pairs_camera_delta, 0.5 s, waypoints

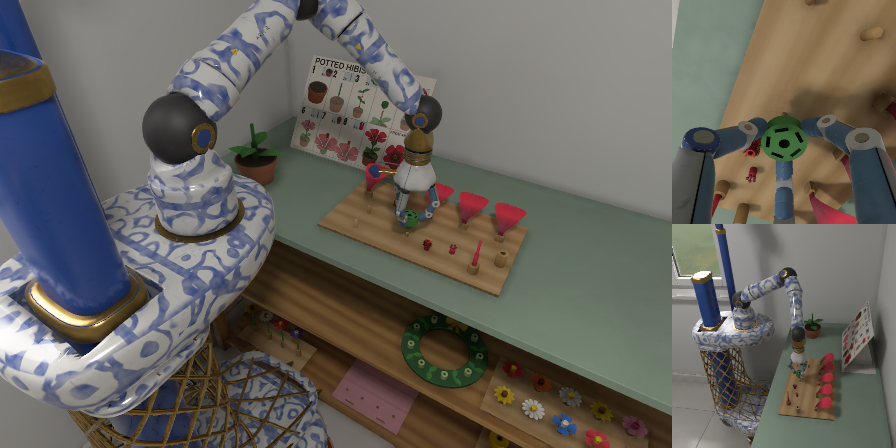R 173 -20 1004, -1 79 61, 58 -49 65, 38, tips 0 -26 146, 24 13 146, -24 14 146. Camera 669, 0 -79 -61

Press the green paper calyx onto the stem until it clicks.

position x=-13 y=-10 z=+4 rotation rx=+0.0 ry=-1.0 rz=-0.7 grip=-15 thumb thumb_x=+0 thumb_y=+9 thumb_z=-3 index index_x=-10 index_y=-6 index_z=-4 middle middle_x=+11 middle_y=-7 middle_z=-5
